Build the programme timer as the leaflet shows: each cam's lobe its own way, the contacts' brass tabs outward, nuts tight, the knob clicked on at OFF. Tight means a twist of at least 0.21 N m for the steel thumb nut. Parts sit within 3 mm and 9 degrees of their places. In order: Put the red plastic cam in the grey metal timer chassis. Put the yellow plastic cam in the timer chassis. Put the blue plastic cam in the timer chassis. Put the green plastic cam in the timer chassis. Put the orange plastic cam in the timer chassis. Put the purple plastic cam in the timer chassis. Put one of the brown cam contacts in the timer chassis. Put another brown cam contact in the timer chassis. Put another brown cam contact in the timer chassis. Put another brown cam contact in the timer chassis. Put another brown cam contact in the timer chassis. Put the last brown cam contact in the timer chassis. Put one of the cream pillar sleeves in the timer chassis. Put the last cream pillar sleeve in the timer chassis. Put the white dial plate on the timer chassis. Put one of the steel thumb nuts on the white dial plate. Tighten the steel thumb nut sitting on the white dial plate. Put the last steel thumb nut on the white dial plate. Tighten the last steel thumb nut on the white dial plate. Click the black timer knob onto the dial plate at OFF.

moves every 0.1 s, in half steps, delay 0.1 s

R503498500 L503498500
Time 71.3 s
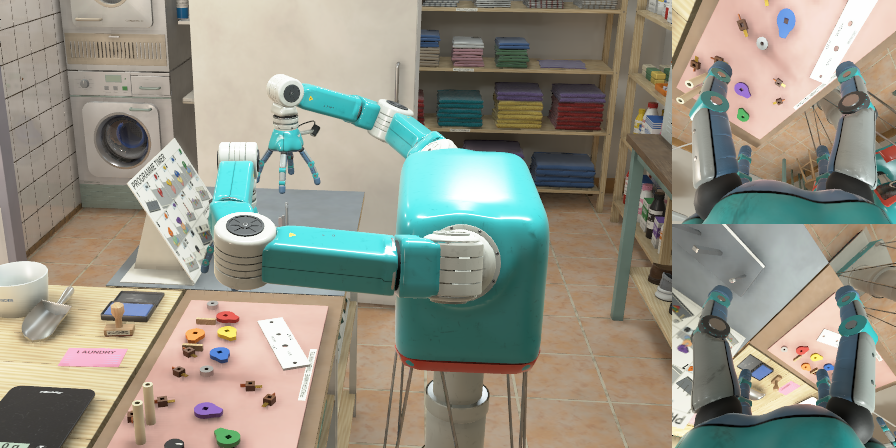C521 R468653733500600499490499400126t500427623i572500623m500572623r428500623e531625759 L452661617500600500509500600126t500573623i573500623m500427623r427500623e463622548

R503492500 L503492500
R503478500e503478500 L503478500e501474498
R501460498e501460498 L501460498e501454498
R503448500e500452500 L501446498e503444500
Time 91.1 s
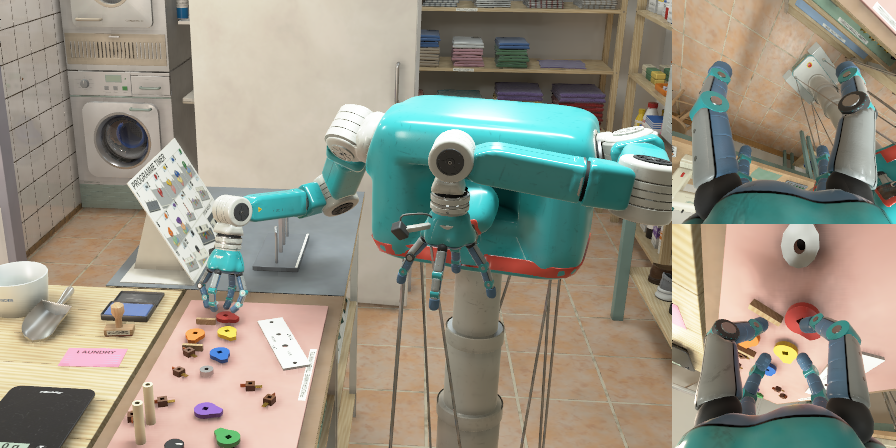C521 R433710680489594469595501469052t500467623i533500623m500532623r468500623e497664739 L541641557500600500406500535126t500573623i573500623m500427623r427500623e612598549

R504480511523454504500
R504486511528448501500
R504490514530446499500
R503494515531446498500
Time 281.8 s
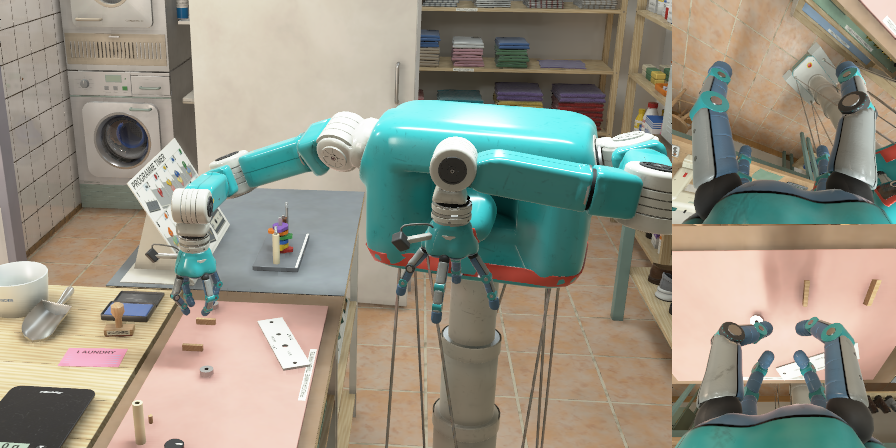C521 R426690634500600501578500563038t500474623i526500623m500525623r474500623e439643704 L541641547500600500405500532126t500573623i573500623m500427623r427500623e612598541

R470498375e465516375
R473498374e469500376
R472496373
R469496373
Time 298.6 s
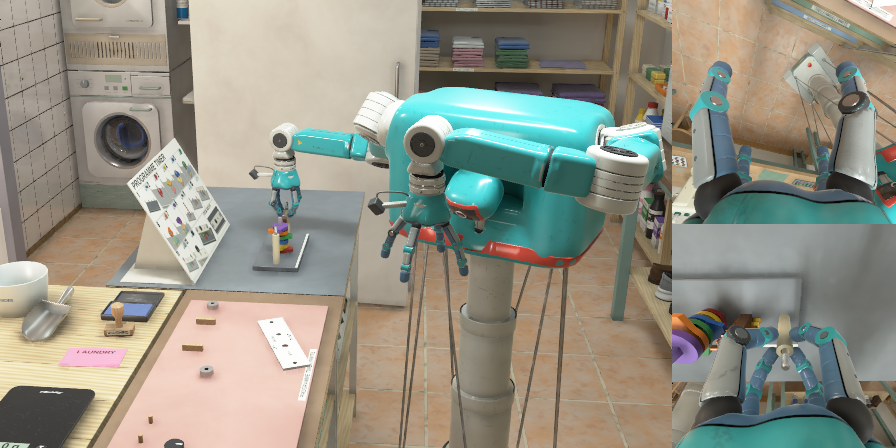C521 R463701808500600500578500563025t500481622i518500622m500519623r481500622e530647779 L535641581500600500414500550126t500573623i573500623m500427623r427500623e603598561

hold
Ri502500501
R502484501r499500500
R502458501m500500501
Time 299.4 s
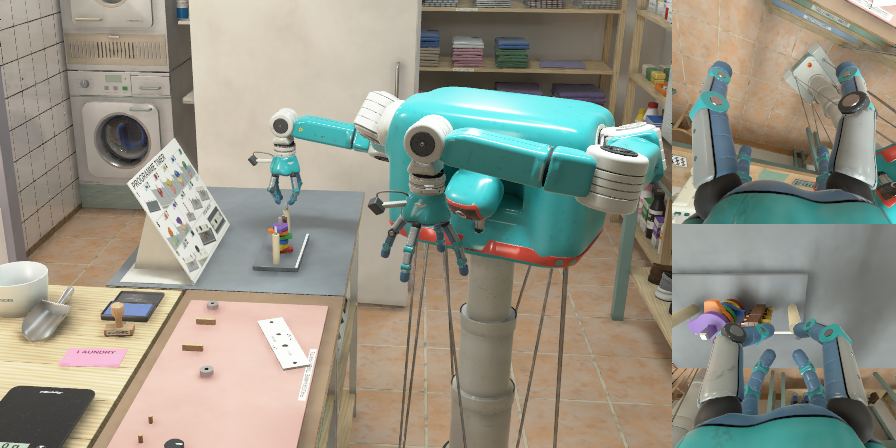C521 R463688802500600500577500564034t500476623i523500623m500524623r477500623e532643781 L535641581500600500414500550126t500573623i573500623m500427623r427500623e603598561

R499488378500494500500t500477500i524500500m500523500r476500500e507526485
R494496374498492499500t500474500i527500500m500527500r473500500e495530485
R490498376498492499500t500480500i522500500m500522500r478500500e483532486
R486500375497492500500m500514499
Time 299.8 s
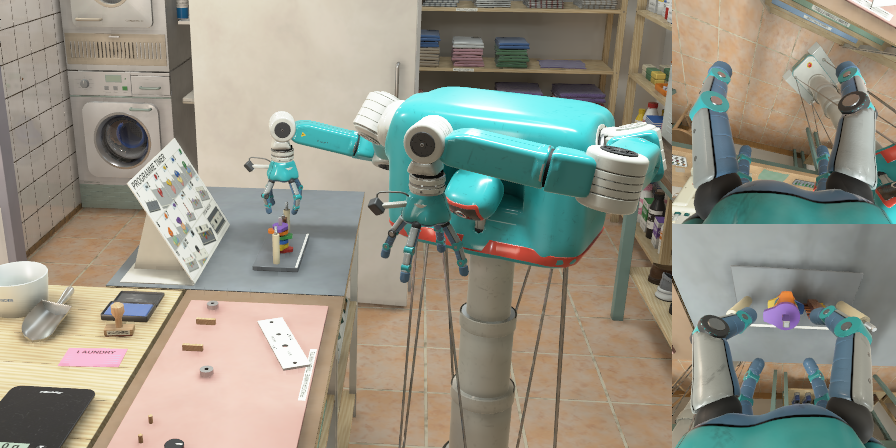C521 R463686776500600500573500568085t500450623i548500624m500548624r452500624e534648778 L535641581500600500414500550126t500573623i573500623m500427623r427500623e603598561

R480498375499490502500i506500499m500506499e456516496
R478498376500490500500e440494509
R476498377498490499500e424484512
R475498379497488500500e410480507
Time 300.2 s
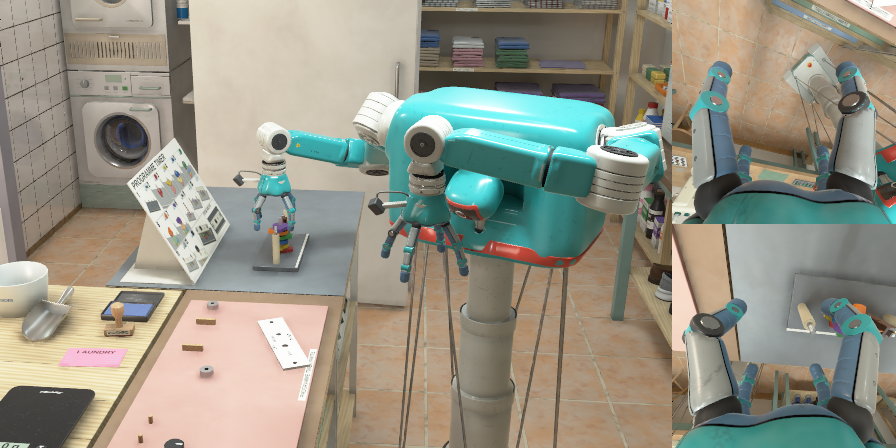C521 R458687748500600501568500573101t500443623i557500623m500557623r442500624e524651777 L535641581500600500414500550126t500573623i573500623m500427623r427500623e603598561

R475498379497488500500e395474502
R476498380498490499500e383470492
R481498378498490499500e375466480
R486498378498490499500e372464465
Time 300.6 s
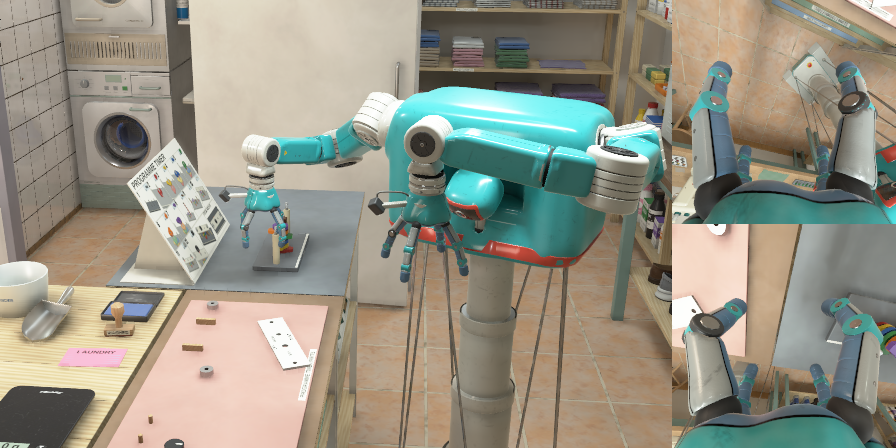C521 R453687721500600501562500579102t500443623i558500623m500558623r442500624e502646777 L535641581500600500414500550126t500573623i573500623m500427623r427500623e603598561

R495498377497490500500e375464449
R502498378497490500500e383472434
R510498377498490499500
R520496378498490499500
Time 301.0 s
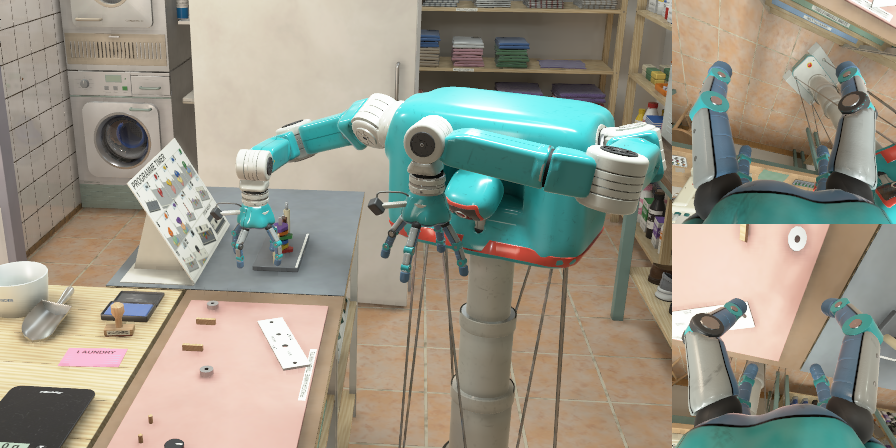C521 R452687694500600500555500583102t500443623i558500623m500558623r442500624e474639766 L535641581500600500414500550126t500573623i573500623m500427623r427500623e603598561

R530498381499490502500
R541504385499490502500e432518389
R550516393498492499500e453534389
R554536406498492499500e481556399
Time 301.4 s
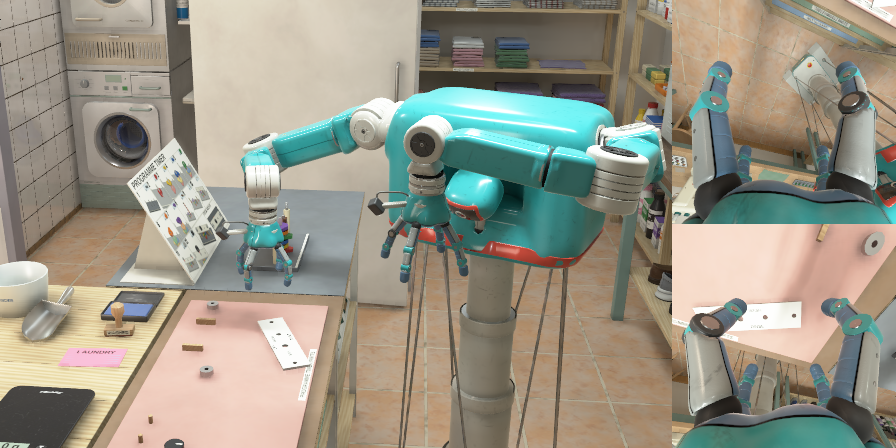C521 R459689668499600501549500587102t500443623i558500623m500558623r442500624e456642743 L535641581500600500414500550126t500573623i573500623m500427623r427500623e603598561

R548550428e491544424
R531554461498496499500e498522462
R513544488498496499500
R504522498
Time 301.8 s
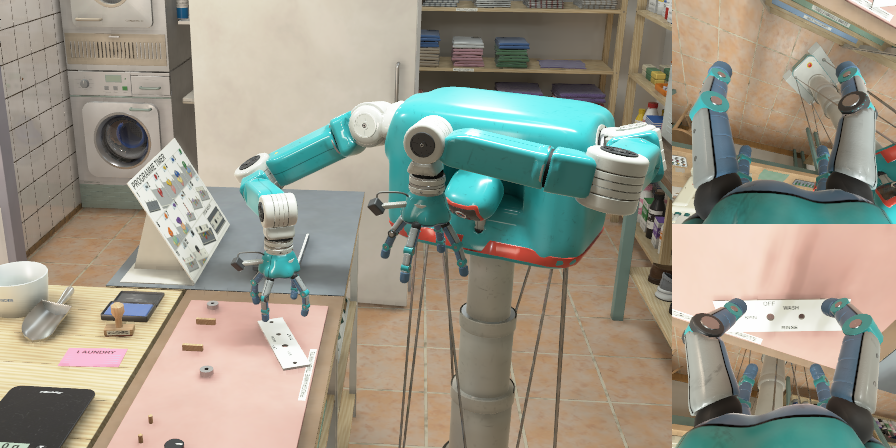C521 R467700655500600501546499589102t500443623i558500623m500558623r442500624e453650726 L535641581500600500414500550126t500573623i573500623m500427623r427500623e603598561

hold
R502498501
hold
R500498503
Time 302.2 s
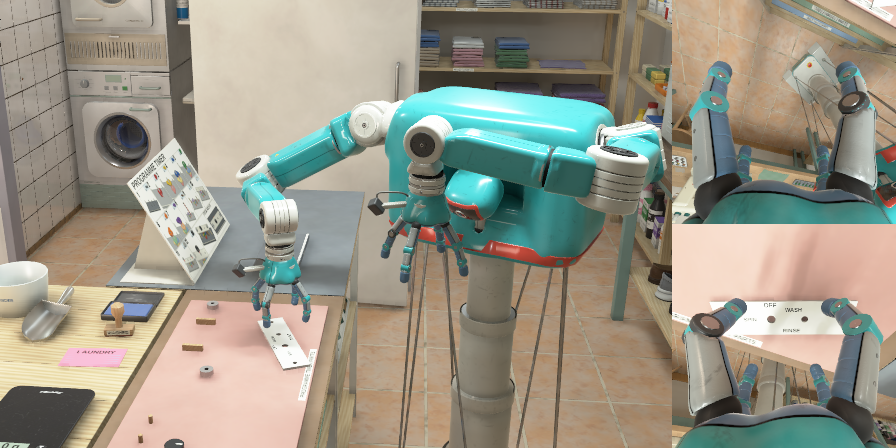C521 R467702655500600500545500589102t500443623i558500623m500558623r442500624e454652726 L535641581500600500414500550126t500573623i573500623m500427623r427500623e603598561

hold
hold
hold
hold
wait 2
